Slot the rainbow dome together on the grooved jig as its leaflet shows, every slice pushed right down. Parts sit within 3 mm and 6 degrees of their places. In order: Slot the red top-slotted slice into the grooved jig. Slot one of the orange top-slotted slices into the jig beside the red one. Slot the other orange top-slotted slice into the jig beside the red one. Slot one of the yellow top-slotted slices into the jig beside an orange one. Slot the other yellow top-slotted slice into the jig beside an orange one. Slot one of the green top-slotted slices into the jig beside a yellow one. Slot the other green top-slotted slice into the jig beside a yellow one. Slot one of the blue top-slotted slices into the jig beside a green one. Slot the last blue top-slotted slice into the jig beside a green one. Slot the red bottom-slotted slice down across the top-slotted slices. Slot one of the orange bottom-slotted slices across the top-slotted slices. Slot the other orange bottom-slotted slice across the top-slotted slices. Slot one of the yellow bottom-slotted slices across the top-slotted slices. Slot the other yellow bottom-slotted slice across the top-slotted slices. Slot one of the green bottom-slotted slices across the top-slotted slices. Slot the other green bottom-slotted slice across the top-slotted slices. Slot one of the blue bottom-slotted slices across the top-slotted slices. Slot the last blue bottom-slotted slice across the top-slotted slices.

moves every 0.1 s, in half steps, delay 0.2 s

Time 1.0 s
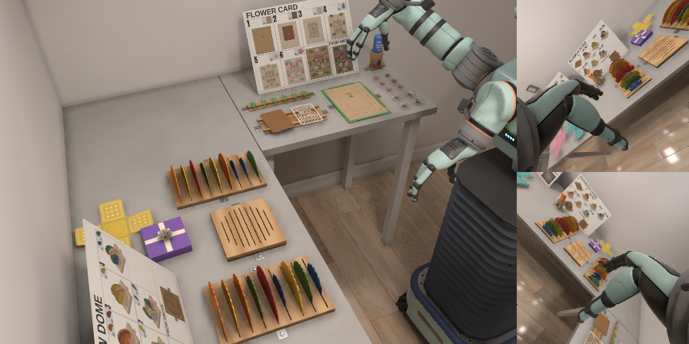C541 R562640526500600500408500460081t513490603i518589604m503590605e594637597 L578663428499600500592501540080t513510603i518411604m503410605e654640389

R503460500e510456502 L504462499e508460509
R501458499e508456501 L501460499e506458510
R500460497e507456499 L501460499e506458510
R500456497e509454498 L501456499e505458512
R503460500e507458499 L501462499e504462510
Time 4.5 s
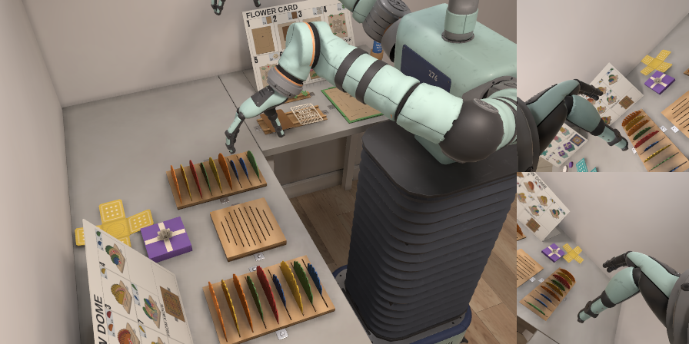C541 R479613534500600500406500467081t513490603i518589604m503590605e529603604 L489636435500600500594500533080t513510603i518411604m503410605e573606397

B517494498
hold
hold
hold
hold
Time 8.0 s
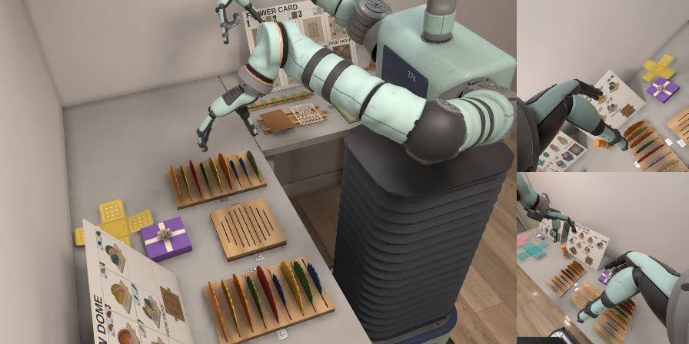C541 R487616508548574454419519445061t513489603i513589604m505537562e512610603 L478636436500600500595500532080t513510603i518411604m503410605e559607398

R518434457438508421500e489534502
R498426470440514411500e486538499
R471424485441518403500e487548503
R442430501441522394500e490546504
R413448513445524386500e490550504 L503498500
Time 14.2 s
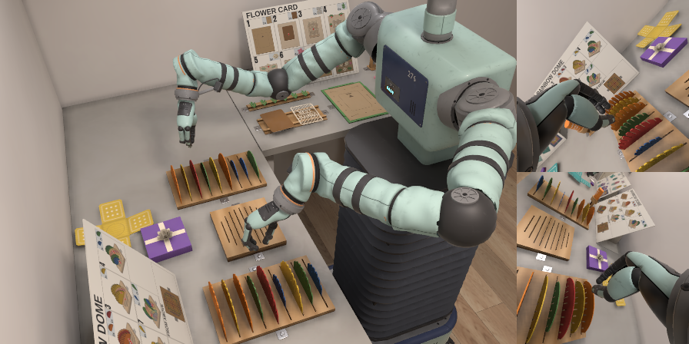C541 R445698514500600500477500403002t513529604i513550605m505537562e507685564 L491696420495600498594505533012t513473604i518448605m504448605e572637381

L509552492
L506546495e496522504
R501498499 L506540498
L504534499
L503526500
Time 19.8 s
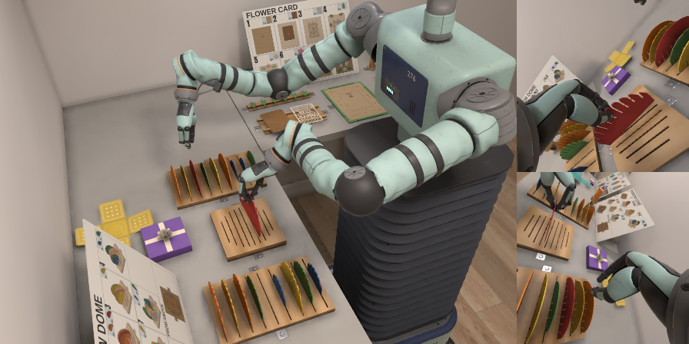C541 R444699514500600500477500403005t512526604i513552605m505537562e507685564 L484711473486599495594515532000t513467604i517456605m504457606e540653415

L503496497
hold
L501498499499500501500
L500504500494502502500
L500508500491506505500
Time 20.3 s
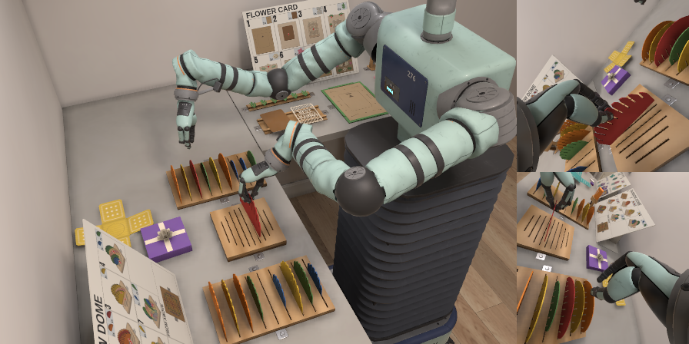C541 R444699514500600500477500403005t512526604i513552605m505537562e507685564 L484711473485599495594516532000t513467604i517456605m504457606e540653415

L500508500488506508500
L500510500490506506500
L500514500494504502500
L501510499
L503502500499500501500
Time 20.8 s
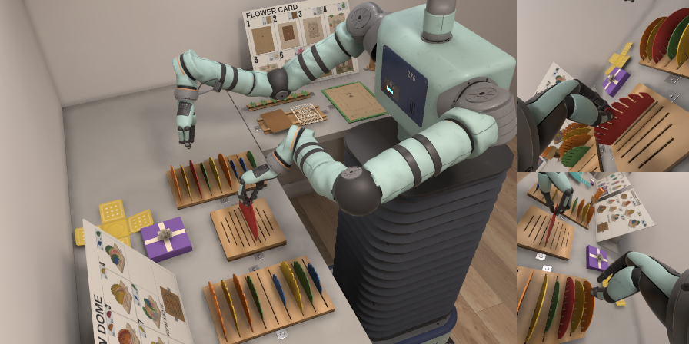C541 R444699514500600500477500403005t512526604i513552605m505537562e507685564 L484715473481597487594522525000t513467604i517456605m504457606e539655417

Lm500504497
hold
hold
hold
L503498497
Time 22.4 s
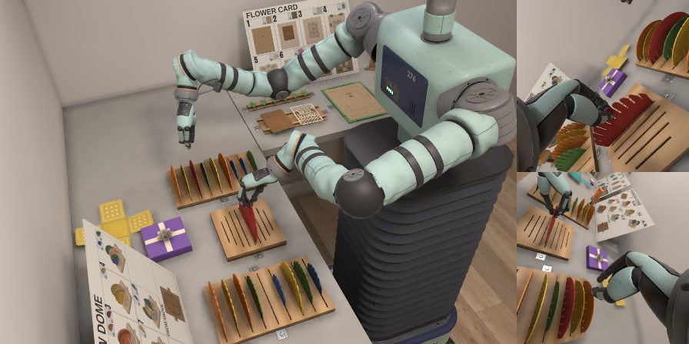C541 R444699514500600500477500403005t512526604i513552605m505537562e507685564 L484716473480598491595522523000t513467605i517456605m504457605e540655415

L503498500501500501500
L503502500
L503506500501500501500
L500506500
L500504500
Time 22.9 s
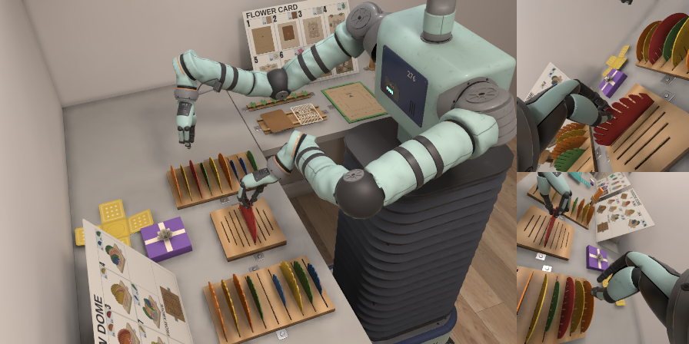C541 R444699514500600500477500403005t512526604i513552605m505537562e507685564 L484717473479597492595522523000t513467605i517456605m503457605e540655415

L499502501502500496500
L494502500505500490500
L493506495508502488500
L504498502500500503500
hold
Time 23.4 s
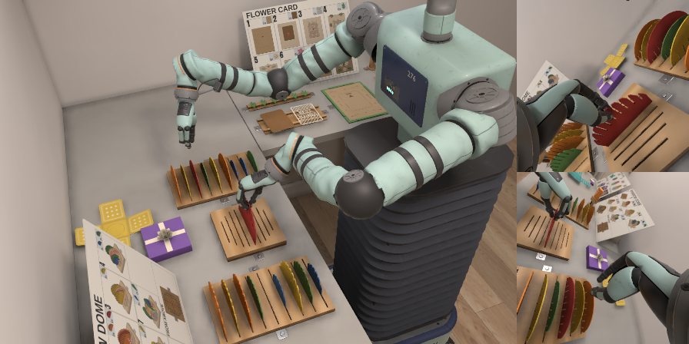C541 R444699514500600500477500403005t512526604i513552605m505537562e507685564 L483718473482598494595519523000t512467604i517456605m503457605e540656415

L505496503497500503500
hold
hold
hold
L500492500
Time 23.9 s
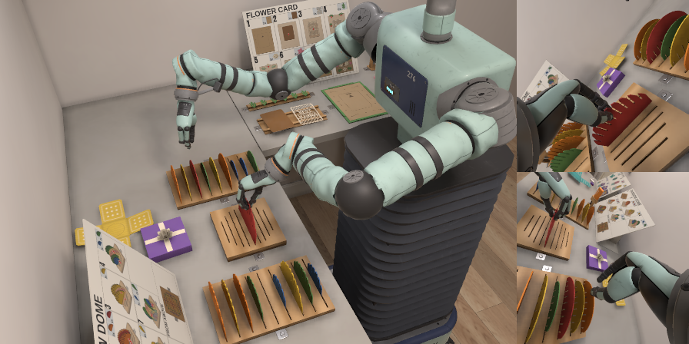C541 R444699514500600500477500403005t512526604i513552605m505537562e507685564 L483718473481598493595520523000t512467604i517456606m503457606e540656415

L500486500
L503484500
L503486500
hold
hold
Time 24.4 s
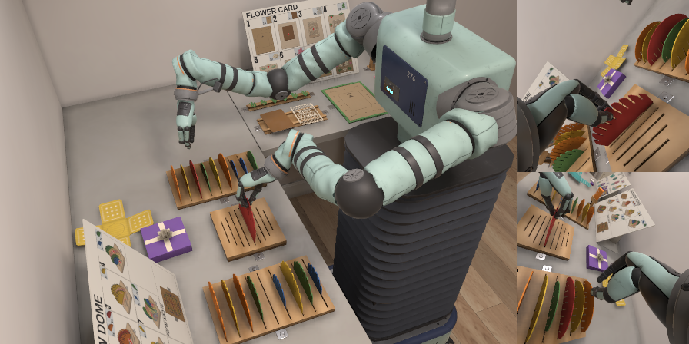C541 R444699514500600500477500403005t512526604i513552605m505537562e507685564 L483716474481598493595520523000t512467604i517456606m503457606e540655415

hold
L506494498499498501500
L507492496498498504500
L506496498498498504500
L504504499499498501500
hold
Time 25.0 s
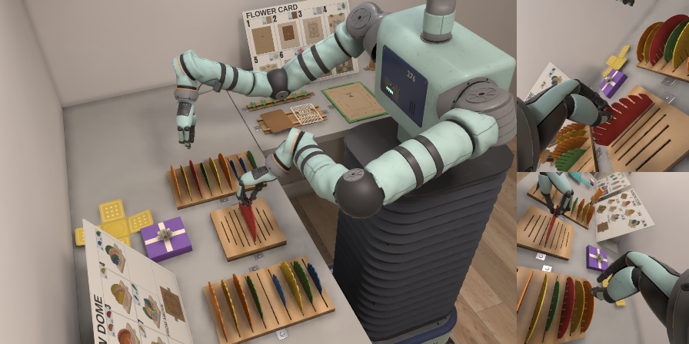C541 R444699514500600500477500403005t512526604i513552605m505537562e507685564 L483715473480598492595521524000t512467604i517456606m503457606e540655415

hold
L503498500
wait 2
L503500500
L503506500500498500500
L503508500
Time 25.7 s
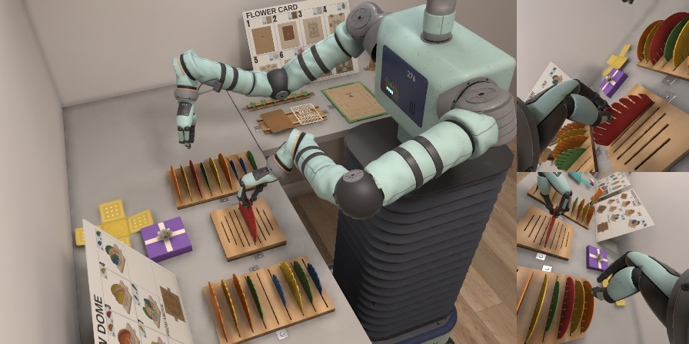C541 R444699514500600500477500403005t512526604i513552605m505537562e507685564 L483716473480598491594522524000t512467604i517456606m503457606e540656416

L503506500
L499502501500500497500
L496500501502500493500
L496502498506500489500
L495504494509500486500
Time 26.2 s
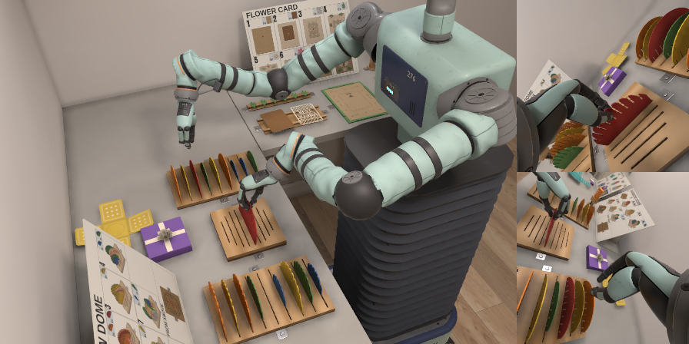C541 R444699514500600500477500403005t512526604i513552605m505537562e507685564 L483718473481598491594521525000t512467604i517456606m503457606e540657417

L495504494509500486500e500490494
L496504496508500491500e500492497
L500504497504500496500
hold
hold
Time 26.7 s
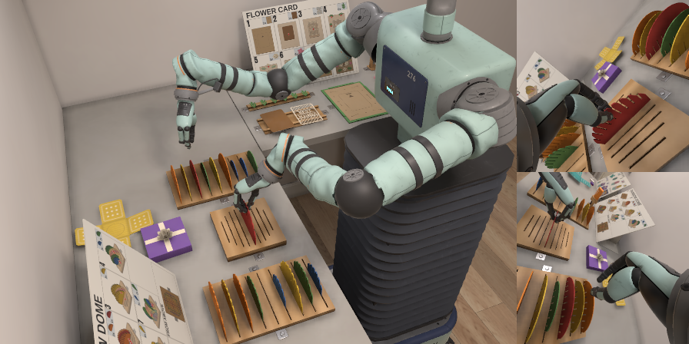C541 R444699514500600500477500403005t512526604i513552605m505537562e507685564 L481720473492600498596509526000t512467604i517456605m503457606e540655416

hold
L501500499t502493498i500504498
L501498499t501497499i500502499m500501499
Lt500501500i500499500m500499500
L503496500i500499500m500499500
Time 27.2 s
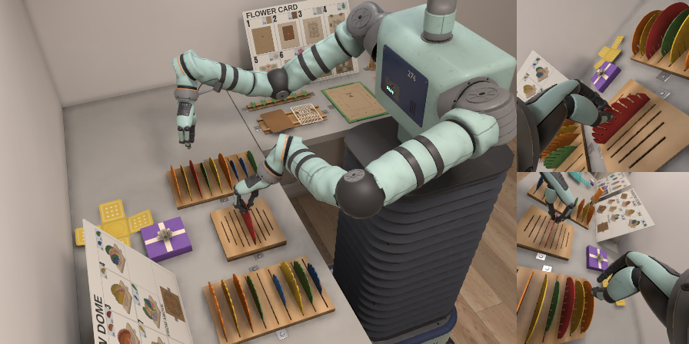C541 R444699514500600500477500403005t512526604i513552605m505537562e507685564 L481720472492600498596508526000t512467605i517456605m503457606e540655415

L503488500t500502500i500498500m500498500
L503478500t500502500i500498500m500497500
L503468497500500500500t500505500i500494500m500494500
L503462492i500494500m500493500
L502464466m500495500
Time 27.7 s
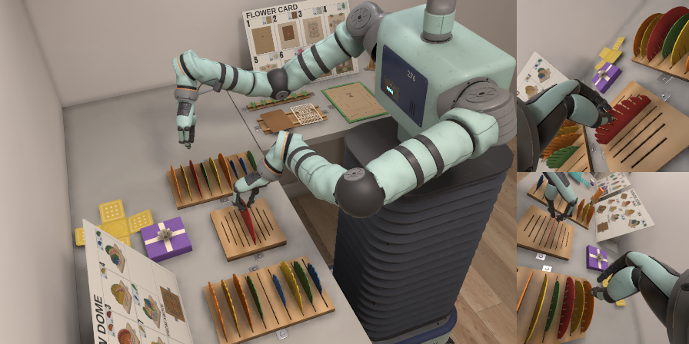C541 R444699514500600500477500403005t512526604i513552605m505537562e507685564 L482717472492600499596508526003t512470605i517453605m503454606e540654415

L498470435500498500500
L496480405500496500500e535478440
L499490387499496499500e545478433
L499494381500496497500e552480432
L496494381500496500500e552482441
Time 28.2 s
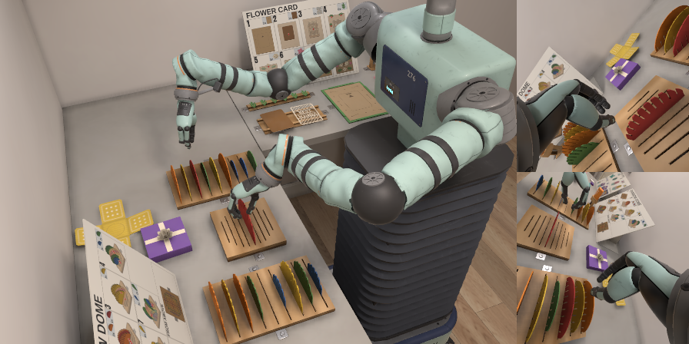C541 R444699514500600500477500403005t512526604i513552605m505537562e507685564 L481710456492600498596508528013t512473605i517448605m503448606e545648404

L496494381500496500500e553486448
L497496385499496499500
L498506395
L498520413500496500500
L499536445
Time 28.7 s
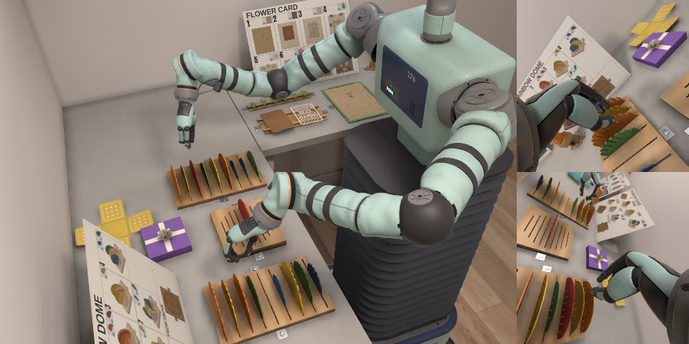C541 R444699514500600500477500403005t512526604i513552605m505537562e507685564 L480710423494600498595507531013t512473605i517448605m503448606e560643388

L500546473
L501540492
L503526500
L503510503
hold
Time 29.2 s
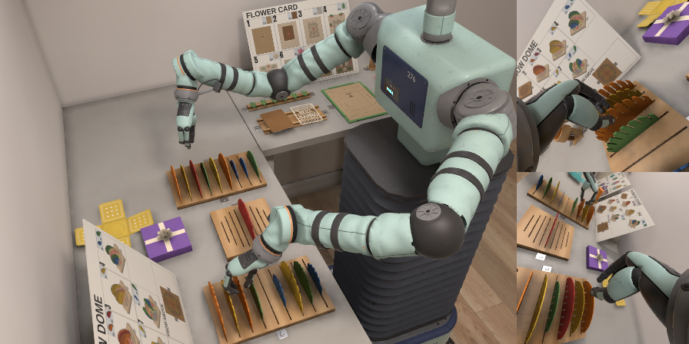C541 R444699514500600500477500403005t512526604i513552605m505537562e507685564 L479721412494600498594506533013t512473605i517448605m503448606e565648386

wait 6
Lt500494500i500505500m500506500
L501498501
Lt500494500i500506500m500506500
Lt500494500i500506500m500506500
L501488501m500503500
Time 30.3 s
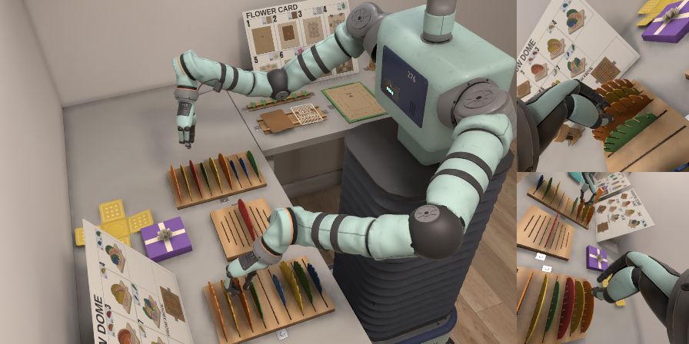C541 R444699514500600500477500403005t512526604i513552605m505537562e507685564 L479722412494600498594507533005t512470605i517451606m503452606e564650386

L501476501t501495498i500503498m500502498e497482500
L503456500t501491496i500505497m500503497
L503432500
L504412510t501491497i500506498m501504499
L506398522
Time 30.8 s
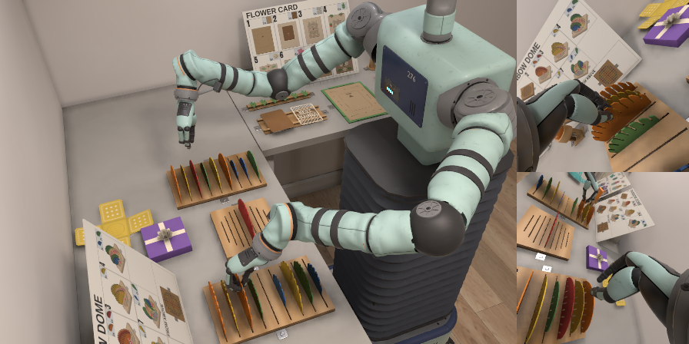C541 R444699514500600500477500403005t512526604i513552605m505537562e507685564 L479717412493600498594507533000t512466605i518455605m503455605e565646386

L510408547499500501500
L514442586498500504500e470470521
L517470610498500504500
L518488620498500504500
L518494620498500504500
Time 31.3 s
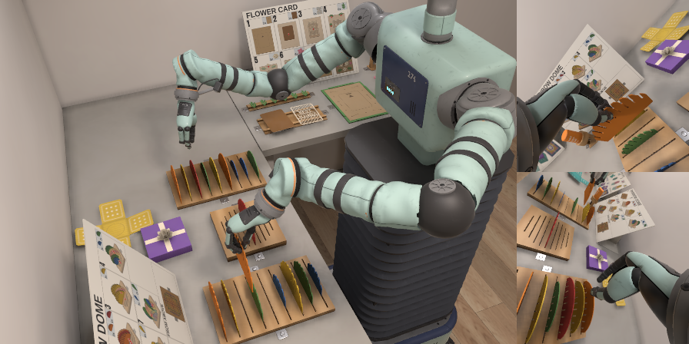C541 R444699514500600500476500403005t512526604i513552605m505537562e507685564 L481695423491600497594509533000t513466605i518456605m504455606e564634386

L519498619498500504500
L521498620498500504500e436502570
L522500619498500504500e438502578
L519518603e449516575
L514546576500502503500e462536563
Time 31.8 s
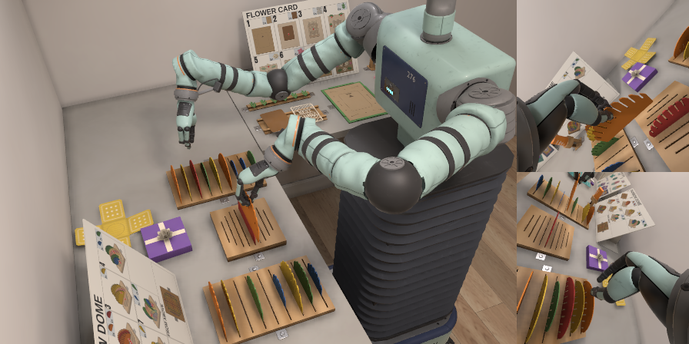C541 R444699514500600500477500403005t512526604i513552605m505537562e507685564 L485694456487599495594514533000t513466605i518456605m504455606e547635401

L510562545
L506562519
L504550502
L503534497
L504518499
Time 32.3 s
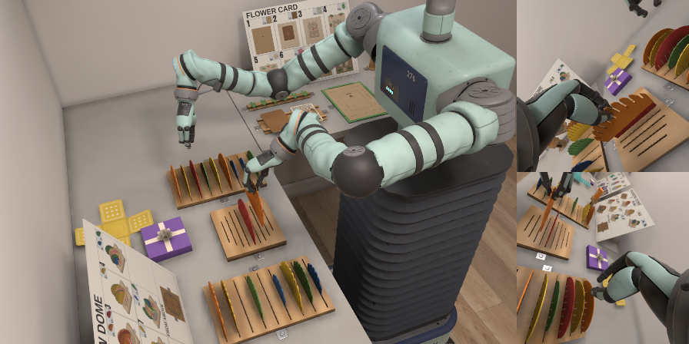C541 R444699515500600500477500403005t512526604i513552605m505537562e507685564 L488707475486599494594515532000t513466605i518456605m504456606e538644416

hold
L503498500
hold
hold
hold
hold
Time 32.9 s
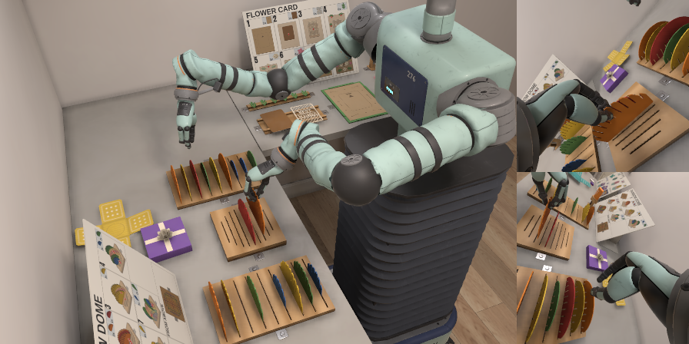C541 R444699514500600500476500403005t512526604i513552605m505537562e507685564 L488712474486599495594515532000t513466605i518456605m504455606e538648416

L503496497
hold
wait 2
L500504500497500503500
L500510500493500504500
L500512500491500505500
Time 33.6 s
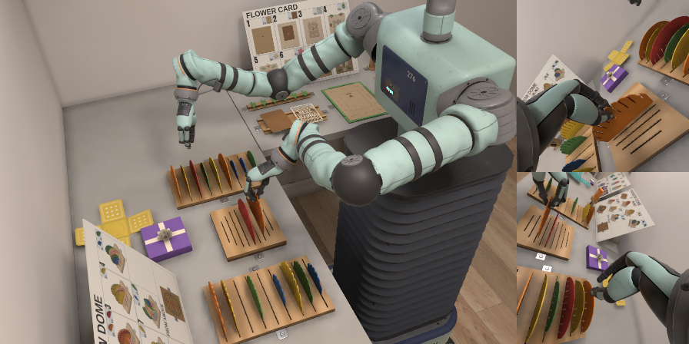C541 R444699514500600500477500403005t512526604i513552605m505537562e507685564 L488712474485599494594516532000t513466605i518456605m504455606e538648416

L499514501491500505500
L500514500494500502500
L501512499497500503500
hold
hold
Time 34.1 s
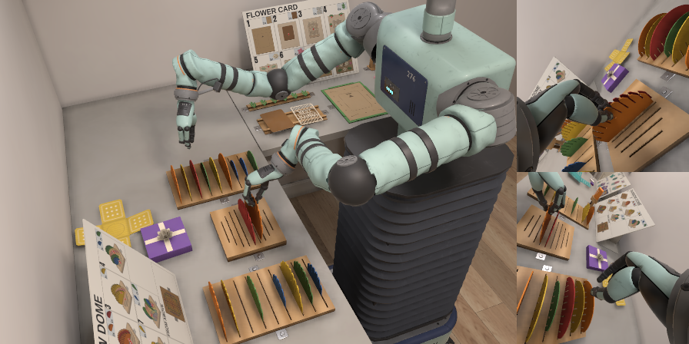C541 R444699514500600500477500403005t512526604i513552605m505537562e507685564 L487716474482598488593521531000t513466605i518456605m504455606e537651420

hold
L501500499
L503504500
L503506500e498498504
L501504499t502491497i499504499m500504498
L500502500
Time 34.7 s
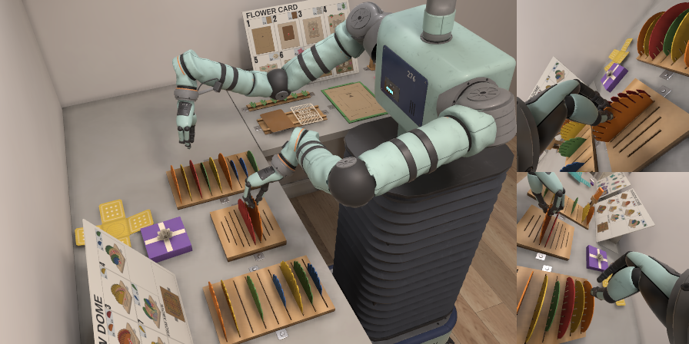C541 R444699514500600500477500403005t512526604i513552605m505537562e507685564 L487718474481597488593522530000t513466605i518456605m504455606e537652420

L499504501501500499500
L497502500
L497504497503500500500
L496506496506500500500
L498506494
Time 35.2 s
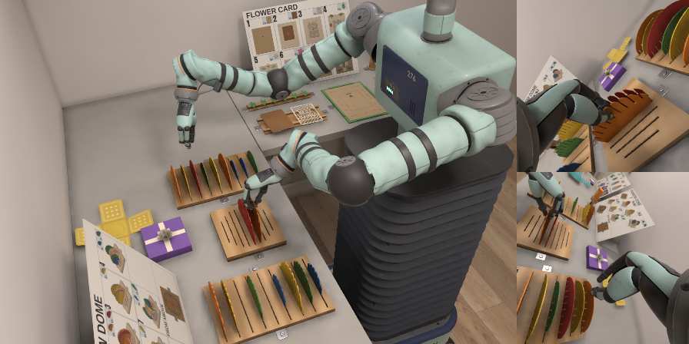C541 R444699514500600500477500403005t512526604i513552605m505537562e507685564 L486720474482598488593521530000t513466605i518455606m504455606e537652421

L500506494503500500500
hold
L501498499500500500500
L500498500
hold
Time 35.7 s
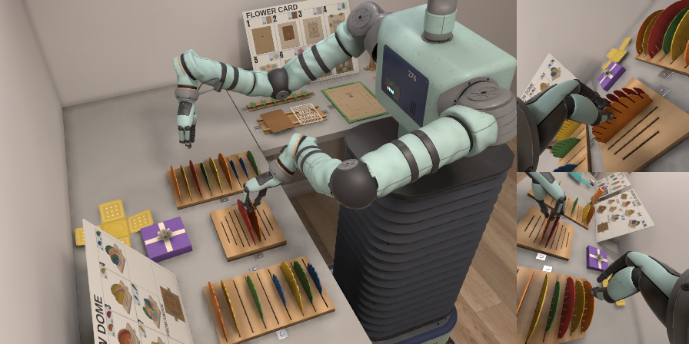C541 R444699515500600500477500403005t512526604i513552605m505537562e507685564 L486721474482598491593520531000t513466605i518456606m504456605e538653419

hold
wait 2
Li500504498
L500498500499500499500t501496499i500502499m500501499
L500496500t500501500i500499500m500499500
hold
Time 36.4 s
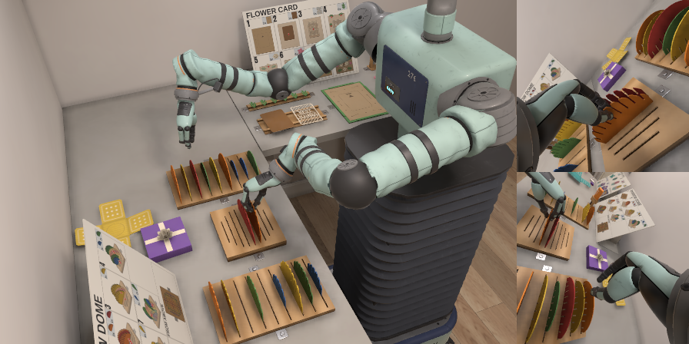C541 R444699514500600500477500403005t512526604i513552605m505537562e507685564 L486721474482598491593520531000t513466605i518456606m504456605e537653419

L501494499t500501500i500498500m500498500
L506486500t500502500i500498500m500497500
L507478502t500503500i500496500m500495500
L507470502t500505500i500494500m500492500
L506464495
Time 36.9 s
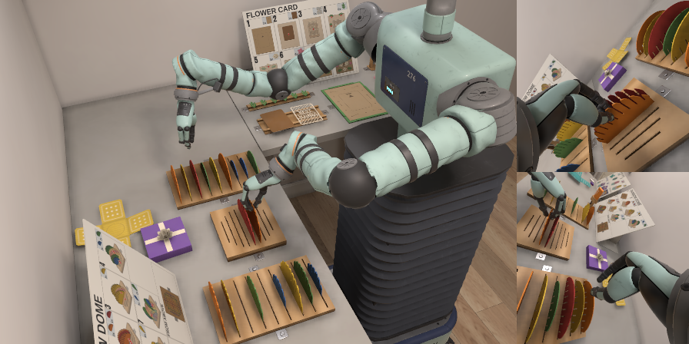C541 R444699514500600500477500403005t512526604i513552605m505537562e507685564 L486719474482598490593520531003t513469605i518453606m504454606e537652419

L498464470501500499500m500497500
L487468442503500497500
L476478415502500496500e529468439
L467488396503500495500e537470436
L464492390503500495500
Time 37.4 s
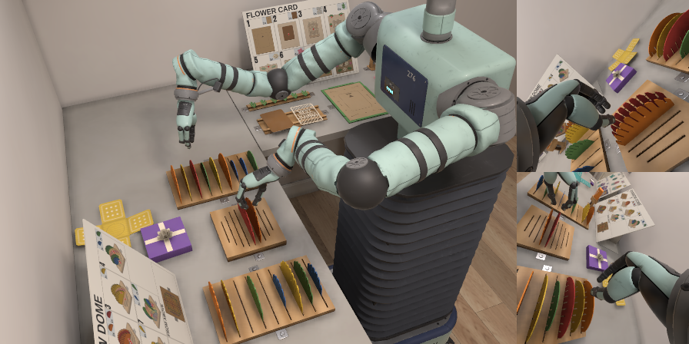C541 R444699515500600500477500403005t512526604i513552605m505537562e507685564 L484711465484598492593518531013t513473605i518448605m504447605e540647413

L465494387503498495500
L466492389503498495500
L464492390503500495500
L464494390503500495500e526486475
L466496394503500495500
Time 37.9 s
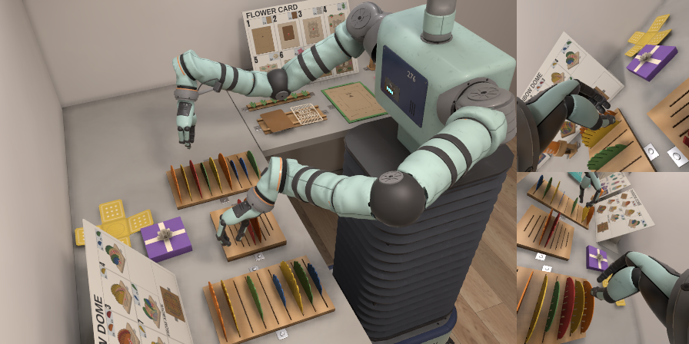C541 R444699514500600500477500403005t512526604i513552605m505537562e507685564 L474710434489599494594512532013t513473605i518448605m504448605e551641397

L470506406503500497500
L477520422503500497500
L485536449
L494546478
L500538494
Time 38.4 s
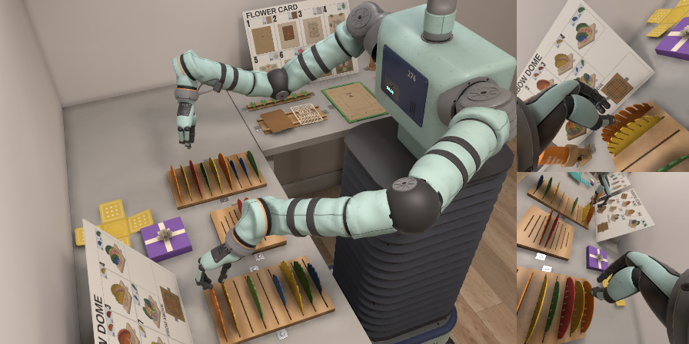C541 R444699514500600500477500403005t512526604i513552605m505537562e507685564 L466713409494600498595506532013t513473605i518448605m504448605e555640393

L503524500
L503510503
L504502502
hold
hold
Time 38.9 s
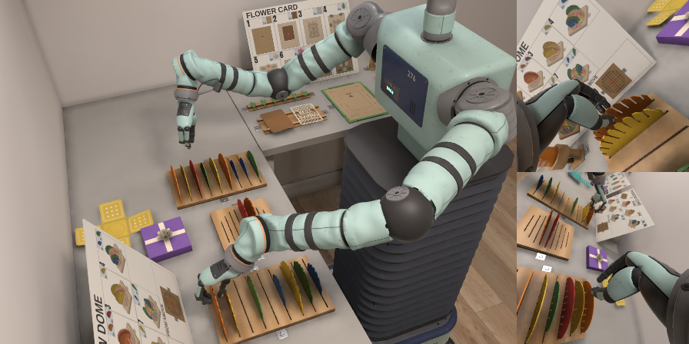C541 R444699514500600500477500403005t512526604i513552605m505537562e507685564 L465721407494600498595507532013t513473605i518448605m504448605e554646394

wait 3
L503496503
hold
hold
L501498501
hold
Lt500493500i500506500m500505500
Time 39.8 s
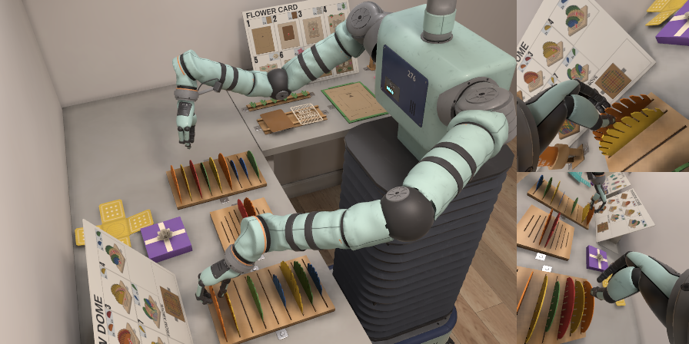C541 R444699514500600500477500403005t512526604i513552605m505537562e507685564 L465721407494600498595507532013t513473605i518448605m504448605e554647394

hold
Lt500493500i500506500m500505500
Lt500494500i500506500m500506500
L503488500i500505500m500505500
L503476500t500496498i500503498m500501499
